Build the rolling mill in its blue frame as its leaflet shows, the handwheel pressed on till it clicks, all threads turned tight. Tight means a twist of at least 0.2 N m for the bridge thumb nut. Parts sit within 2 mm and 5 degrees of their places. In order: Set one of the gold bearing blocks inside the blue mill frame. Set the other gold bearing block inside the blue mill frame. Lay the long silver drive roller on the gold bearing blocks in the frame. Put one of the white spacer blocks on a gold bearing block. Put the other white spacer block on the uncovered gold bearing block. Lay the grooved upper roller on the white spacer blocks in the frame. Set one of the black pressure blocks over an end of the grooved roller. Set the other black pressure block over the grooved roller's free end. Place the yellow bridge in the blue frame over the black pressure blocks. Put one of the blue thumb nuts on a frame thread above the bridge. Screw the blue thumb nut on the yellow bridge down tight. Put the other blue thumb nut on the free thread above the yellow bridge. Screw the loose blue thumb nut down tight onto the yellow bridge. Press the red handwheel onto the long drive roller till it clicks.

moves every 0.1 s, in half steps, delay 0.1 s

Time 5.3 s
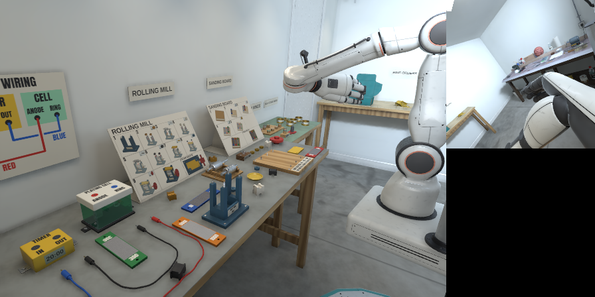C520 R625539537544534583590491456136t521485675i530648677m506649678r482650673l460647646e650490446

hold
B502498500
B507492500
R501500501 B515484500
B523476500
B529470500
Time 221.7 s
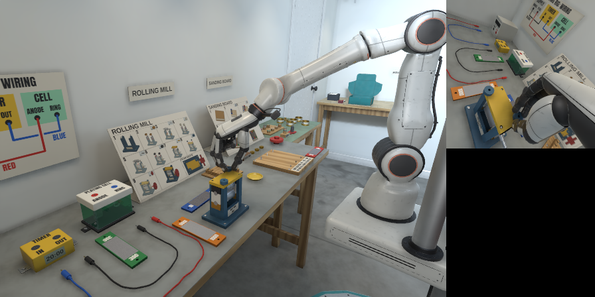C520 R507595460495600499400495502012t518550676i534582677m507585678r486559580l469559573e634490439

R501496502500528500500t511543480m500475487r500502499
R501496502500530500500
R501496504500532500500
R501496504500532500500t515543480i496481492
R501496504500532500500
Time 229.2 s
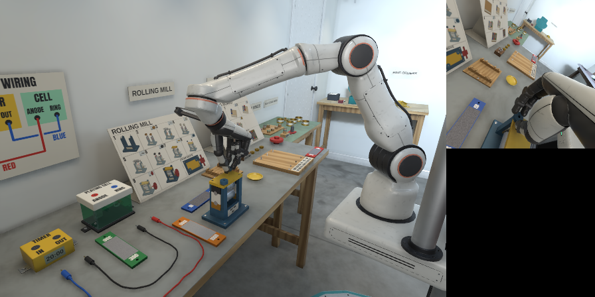C520 R505595461502600505563495578010t512552675i535580676m509587677r485561580l469559572e587504435

R509502498500526500500
R509502498t523543480m498477489
R509500498497504500500
Rt525543479
R509502498499506498500
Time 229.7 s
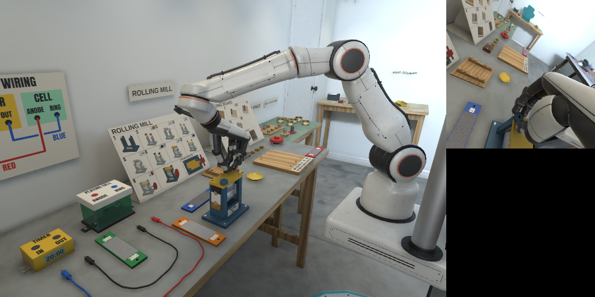C520 R505595461503600505575495566010t510552674i534579676m508587677r485561580l469559573e583507436

R509502498499516498500t526544479i496484493
R510502499500528500500
R510502499500532500500t527544479
R509502498497534500500
R507502499497534500500t528544478i495484493m499476488
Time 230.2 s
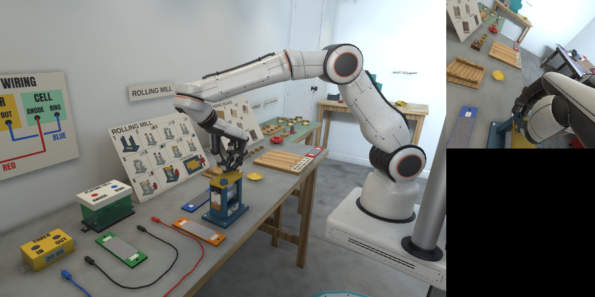C520 R505595461503600505583495555009t511552674i535579676m508587677r485561580l469559573e580510438

R507502499499534498500
R507502499499536498500
R508504501497534500500t515541481m502480490
R507514505499522498500i495483493m502482491
hold
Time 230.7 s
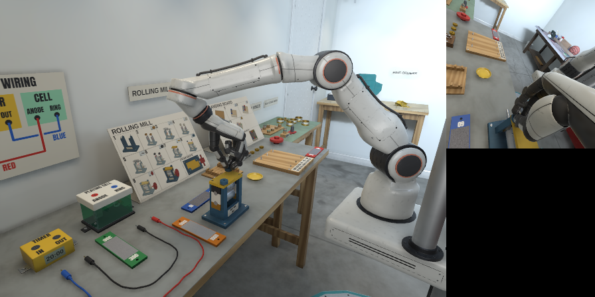C520 R505593461504600503596496528000t521562672i535578676m507583676r485561580l469559573e575514441

hold
Rt506533484
Rt504522490i497490496m500488494r500499502l501499502
Rt502498500i499504500m501501499r501496505l502497504
Rt501479504i501515502m501511501r500498508l501497510
Rt501474505i501518503m501514502r500499506l500498506
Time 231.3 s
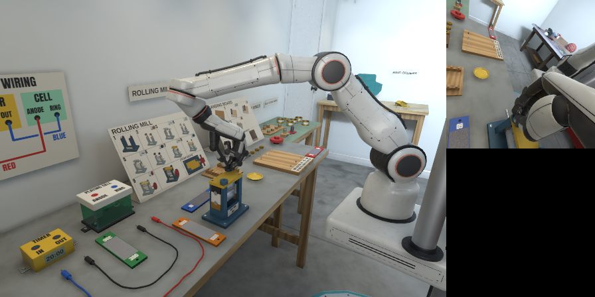C520 R506593461504600503597495525000t520561672i534579675m507584676r486558583l470557576e574514441

Rt502471505i500517502m501512502r500499504l500499504
Rt503469506i499506501m501504501r500500503l501500503
Rt503467506i499500500r500500503
Rt504465506r500500503
Rt501491501r500500503l500500502
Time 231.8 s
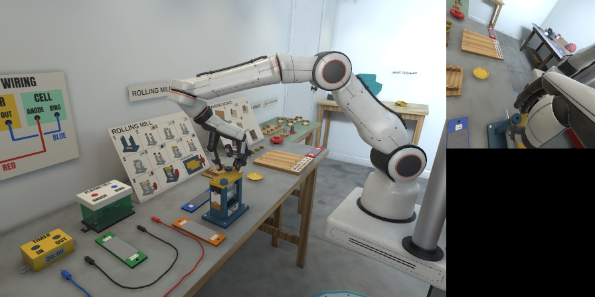C520 R506595461505600502597495525046t522529677i534596678m509596678r486558591l470555583e574514441

Rt499509499
Rt498514499r500500502
Rt499511499
hold
R503498497
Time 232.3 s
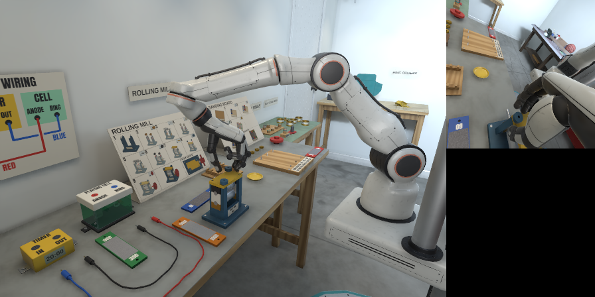C520 R506595461505600502597494525039t521535677i534596678m509596678r486557594l470555585e574515441

R502498496
hold
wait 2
Rt500504500i500494500m500494500
hold
Rt499504500i500494500m500494500
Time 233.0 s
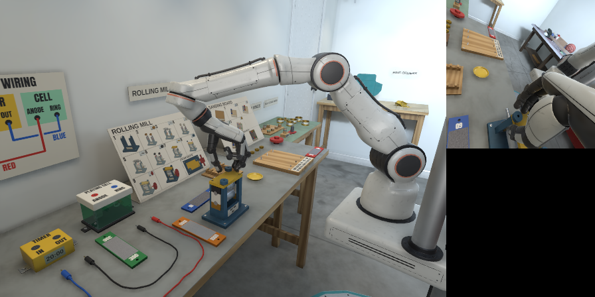C520 R506595461505600502597494525036t522538677i534594678m509595678r486557594l470555585e574515441

Rt499504500i500493500m500494500
Rt500504500i500494500m500494500
Rt500504500i500493500m500494500
Rt500504500i499499499m500499500
Rt500504500
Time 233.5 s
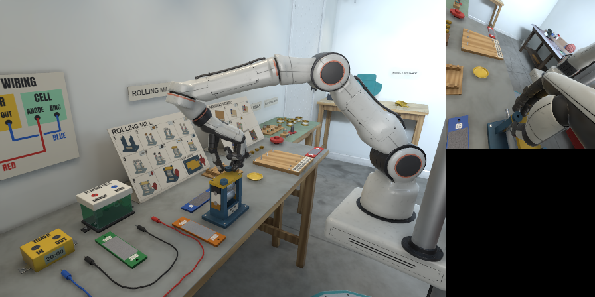C520 R506595461505600502597494525021t521544677i534586679m509586678r486557594l470555585e574515441

Rt500505500
Rt500506499i499494499m500496499
Rt502522492i498485495m499487494r500500497l501501497
Rt504538484i496477492m499479490r500500496l501501496
Rt505544479i495475490m498477488r500500496
Ri495475490r500500496l501501496
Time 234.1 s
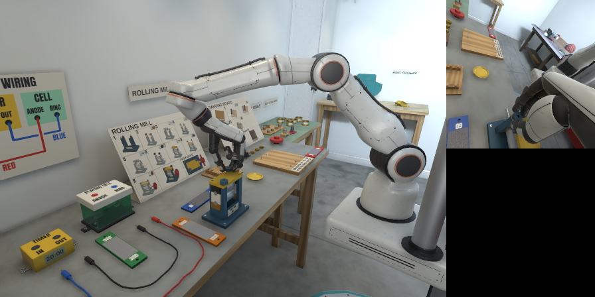C520 R506595461505600502597494525013t521549676i534584678m509584677r486557591l470556582e574515441

Rm499478489r500500496
Rm501480490r500500496l501501497
Rr500501496l500500497
hold
R501498502498502501500r499501496l500501497
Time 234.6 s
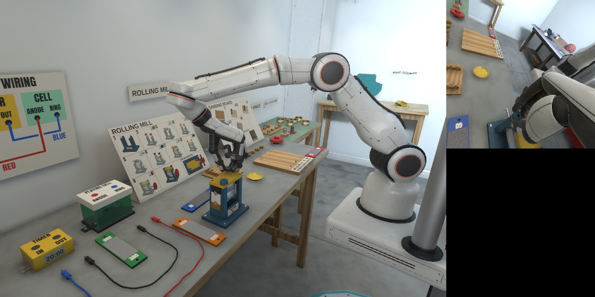C520 R506595460505600503597494525012t522550676i534584678m509582677r486558585l470557577e574515441

R501498502498514501500
R503498503500528500500r499501497l500501497
R503498503500536500500
R503498500500538500500r500502498l500501498
R503498500498538501500
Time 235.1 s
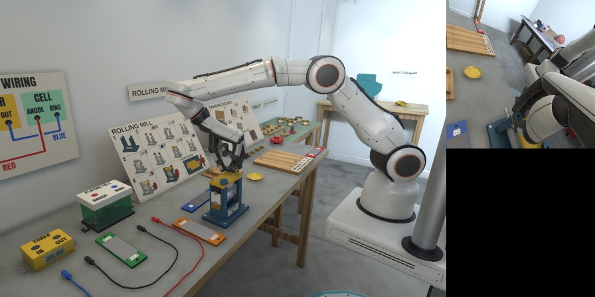C520 R506595461506600502600494508012t518550676i535583678m509584678r486559581l469558573e572517444

R503498500498538501500t511543480m498476488r500502499
R504498499498538501500
R503498497498538501500
R502498496498538501500t518543480i495480491
R502498496500538503500
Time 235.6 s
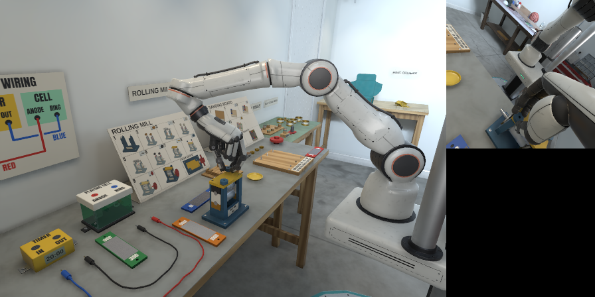C520 R506595462506600500596494474011t511551675i534579677m508586678r486561580l469559572e570519449

R500498494500538503500t522543480m500474487
R502498499501538502500
R503496503498526501500t521542480i494476490m499480490
R503496503
Rt523542480m497478489
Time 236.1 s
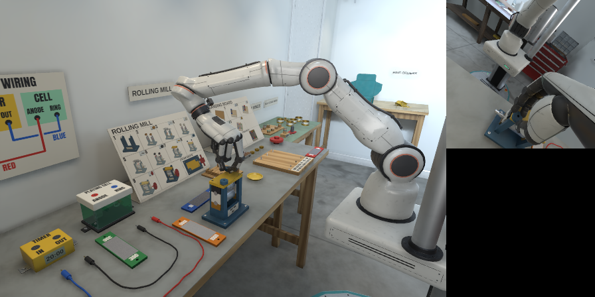C520 R506595461506600499584494446008t511552674i537581678m510583677r486561580l469559572e571519453

Rt524542480i492476489m500480490
Rt519533487i493479491m500485493
Rt508513496i496492497m499494497
Rt499500500i499501500m499500500
Rt500499500i500502500m500501500
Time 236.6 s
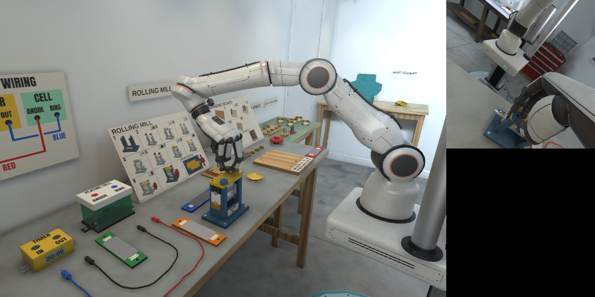C520 R506595461506600498584494446008t512552674i538581678m507581677r486561580l469559572e571519453

Rt501499500i500502500m500501500
Rt501499500i500502500m500502500
Rt502495500i500505500m500505500r500499501l500499501
Rt507488501i499512500m501513500r500500505l501498505
Rt510487501i497510500m501515500r500498505l500498504
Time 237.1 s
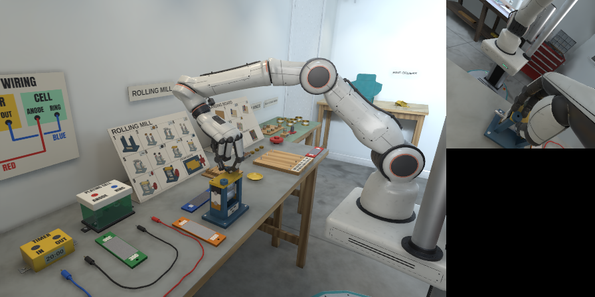C520 R506595461505600498583494445016t511548675i537585678m507585677r486560580l469559572e572518453

Rt507492501m501508500r500498509l501498507
Rt504498501i498501500m501500501r500498507l500499505
Ri499500500r500500505l500500504
Rr500500503l501500502
Rr500500503l501500502
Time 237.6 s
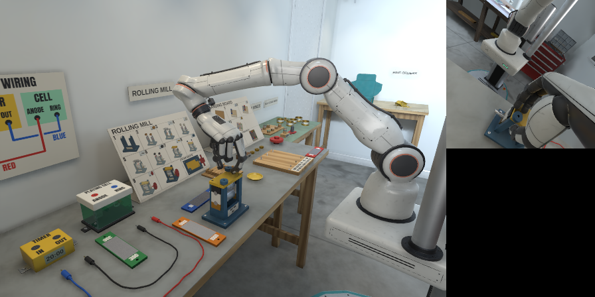C520 R506595461505600498583494445037t520537676i534595678m509596678r486558590l469556581e572518453

Rl501500502
Rr500499502l500500502
Rl500499502
hold
Rl501499501
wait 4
R503498500500488500500t501498500i500503500m500503500
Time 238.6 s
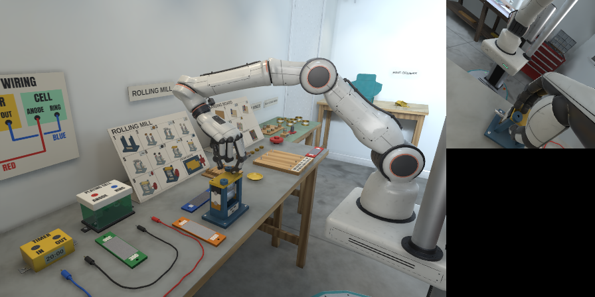C520 R506595461505600498583494445037t521537676i534595678m509595678r486557594l470555585e572518453

R504496499500474500500t501492500i500508500m500509500
R503494497500464500500t500487500i500513500m500514500
R503492497501460502500t500483500i500516500m500516500
R503492497502456499500t500482500i500517500m500517500
R505492496502452499500t500482500i500518500m500517500
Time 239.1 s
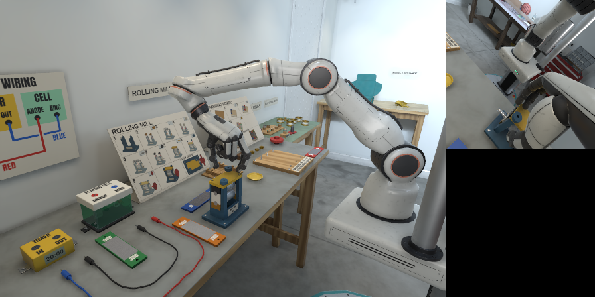C520 R506594461505600499596495471068t521522676i534611678m509612678r486557594l470555585e571519450

R503494497502450499500
R503492497502450499500
R503492497502450499500
R503492497503452500500
R505492496501452502500
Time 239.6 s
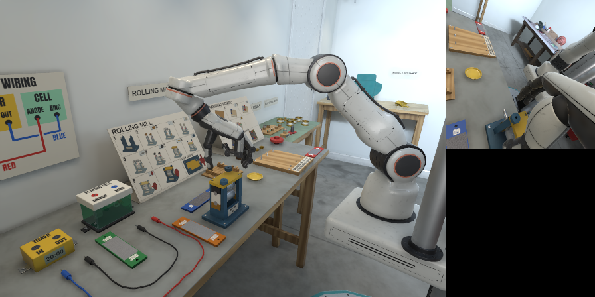C520 R506592461505600501598495518098t521507676i534626678m509626678r486557594l470555585e573516443

R505490496500452500500
R504490499503454500500
R504490502503460500500
R511478519500474500500
R521466543500486500500
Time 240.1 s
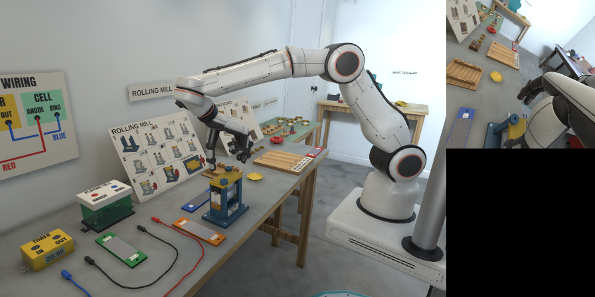C520 R506590461504600504582495557098t521507676i534626678m509626678r486557594l470555585e580509438

R536468575499488498500
R545480598499484498500
R550492613499480498500
R551498614497478497500
R551502614497478497500
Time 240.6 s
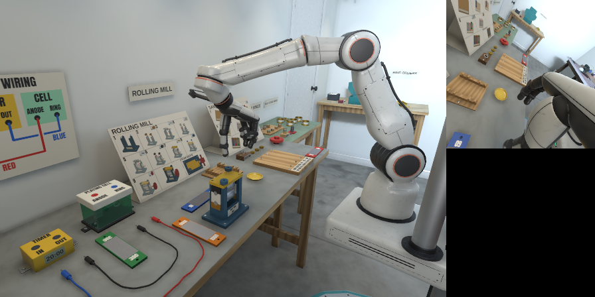C520 R516585485504600501572496569098t521507676i534626678m509626678r486557594l470555585e592501443

R553504616500476497500
R553506616500474497500
R553508616500474497500
R554510617500474497500
R554512617500474497500
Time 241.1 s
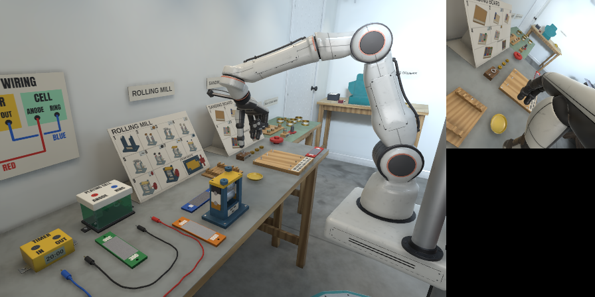C520 R530587517507600499553497585098t521507676i534626678m509626678r486557594l470555585e604496450

R553512616503472497500
R553514616503472497500
R553514616502472496500
R551514617503472497500
R550516616503472497500
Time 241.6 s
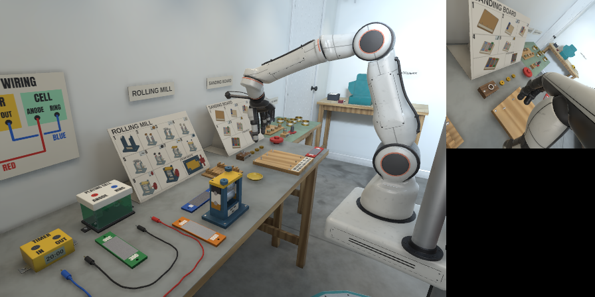C520 R544592548512599499528498596098t521507676i534626678m509626678r486557594l470555585e611495456

R551516614503472497500
R553516616503472497500
R553516616503472497500
R551518614505472496500
R551518614505472496500
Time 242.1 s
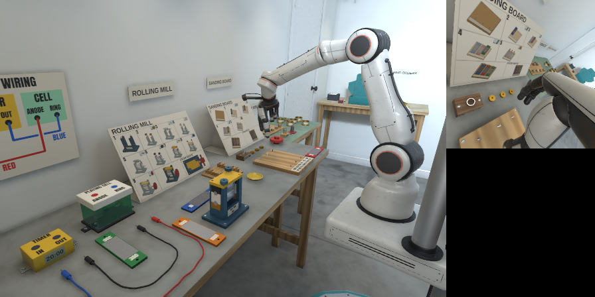C520 R558597580515599501500499600098t521507676i534626678m509626678r486557594l470555585e612498467

R551520614504474499500
R553520616504474499500
R554522614506474498500
R553522613506476498500
R551524614504478499500
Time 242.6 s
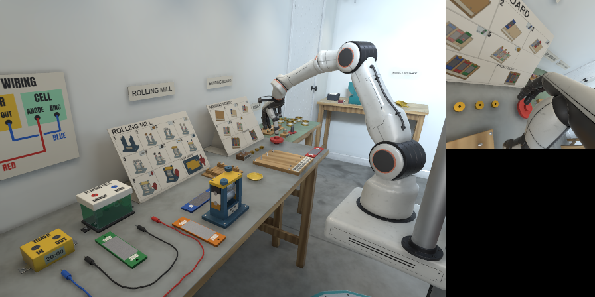C520 R572603611518598505474500597098t521507676i534626678m509626678r486557594l470555585e613506485

R550526613504478499500
R546530603504480499500
R542532591506482498500
R531532563506488500500
R519528537504494502500
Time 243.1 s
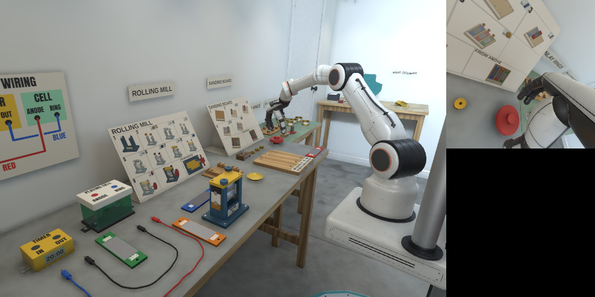C520 R584611639520598509456500590098t521507676i534626678m509626678r486557594l470555585e616523506

R506514516
R500504503
hold
hold
hold
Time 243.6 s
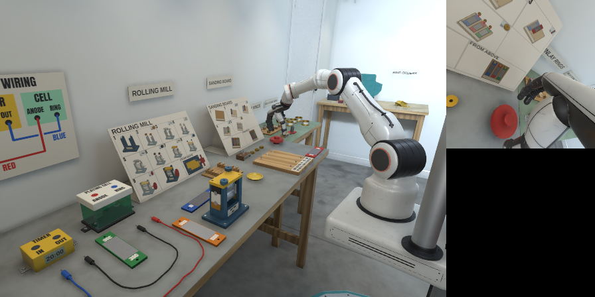C520 R586614642519598511455499589098t521507676i534626678m509626678r486557594l470555585e617528510

hold
R499496496
R498496494
hold
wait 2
R499520498
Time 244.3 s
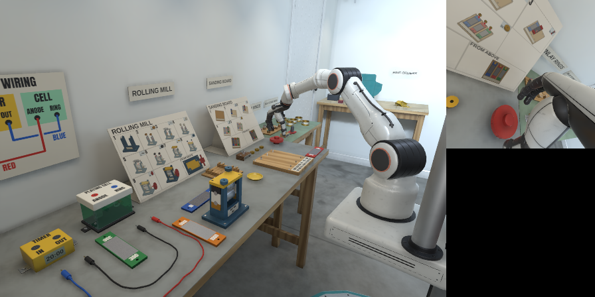C520 R585614642519598511455499589098t521507676i534626678m509626678r486557594l470555585e617528509

R497542500502500499500
R499552498
R499544496
R500528497
R500512497
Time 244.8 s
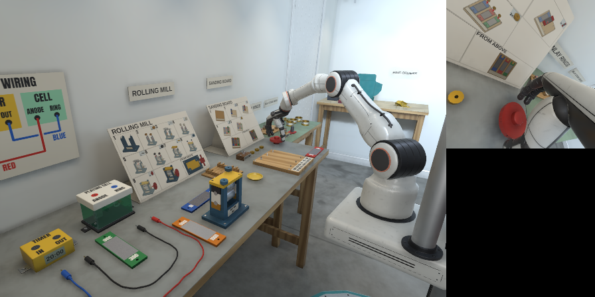C520 R585624642520597511455499589098t521507676i534626678m509626678r486557594l470555585e616531511

R500504497
hold
hold
hold
Rt500507500i500495500m500495500
hold
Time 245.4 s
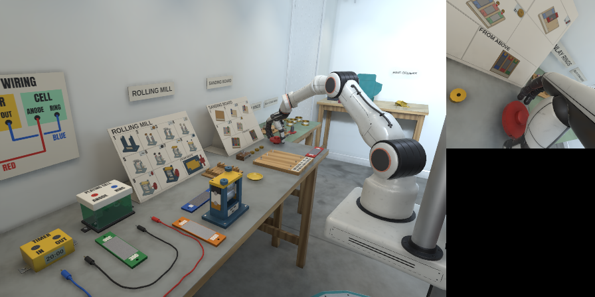C520 R585626642520597512455498589098t521507676i534626678m509626678r486557594l470555585e616531512

Ri500495500m500495500
Rt500505500i500495500m500495500
Rt500504500i500495500m500495500
Rt500504500i500495500m500495500
Rt500504500i500495500m500495500
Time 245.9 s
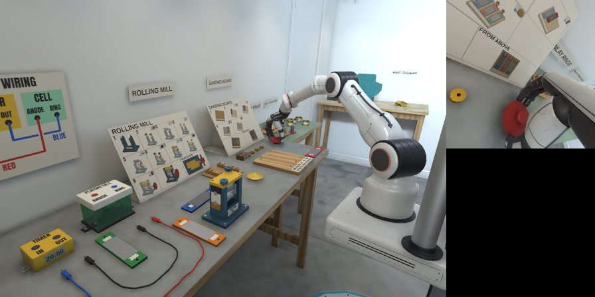C520 R585626642520597512455498589079t521516676i534617678m509617678r486557594l470555585e616531512

Rt500504500i500495500m500495500
Rt500504500i500499500m500494500
Rt501508500i499496500m500496499r500500499l500500499
Rt502527496i499488499m500488497r500500496l500501497
Rt503545490i498479497m500480494l501500496
Rt504549488i498477496m499477493r500500496l501501496
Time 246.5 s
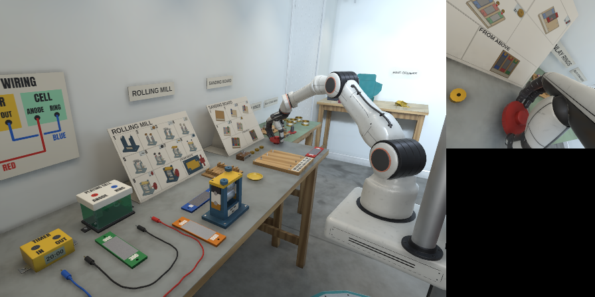C520 R585626642520597512455498589072t522520676i534613678m509613678r486557592l470556583e616531512

Rt503549487i497474496m499474493r500500496l501501496
Rr500500496
Rt503549487r500501496l501501497
Rr500501496l500501497
R500490497
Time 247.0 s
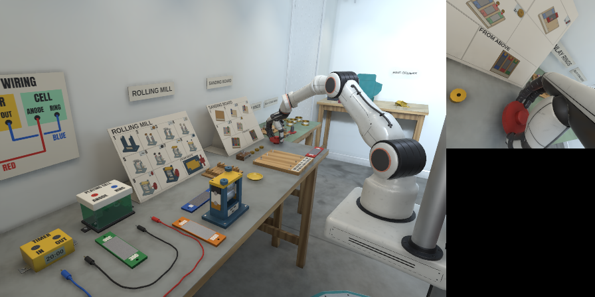C520 R585626642520597512455498589070t521521677i534612678m508612678r486557586l470557577e616531512

R499480496r499501496l500501497
R497468484500498503500
R490458464497496505500r499501497l500501497
R484454442495496510500
R477460419493494517500r500502498
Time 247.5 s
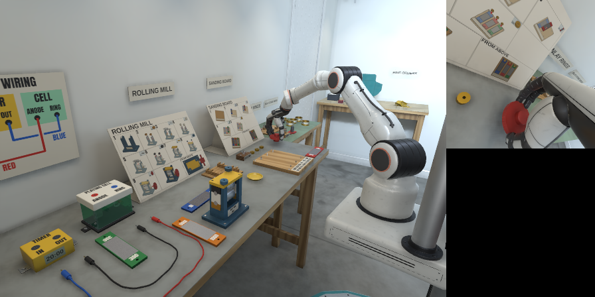C520 R584621639517598511454498589070t521521677i534612678m508612678r486558581l470559574e617527509

R473468404489492520500
R472474400487490522500
R470480399486490523500i498475495r499502499
R470484399484490524500
R470486399483488526500
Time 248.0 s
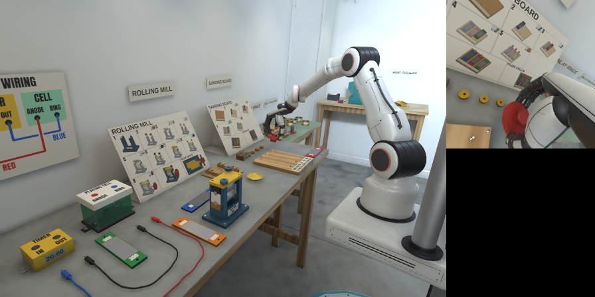C520 R574613611497600503447496585070t521521677i534612678m508612678r486560579l469559572e621510493

R473488399481488527500
R473492399481490527500
R472494400481488527500
R469494400480488528500
R470494401480488528500
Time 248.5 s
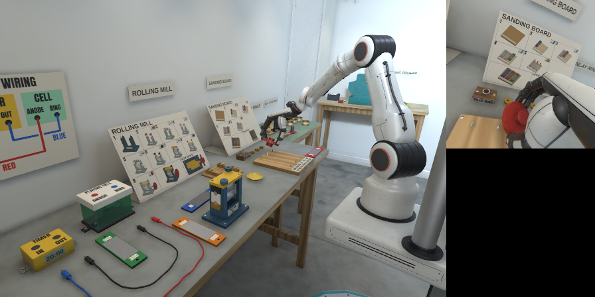C520 R566611586476597490440494580070t521521677i534612678m508612678r485561579l469559572e625501481

R470496399480486528500
R470498399478486527500
R469498400478488527500
R469500400475488527500
R470500401477486525500
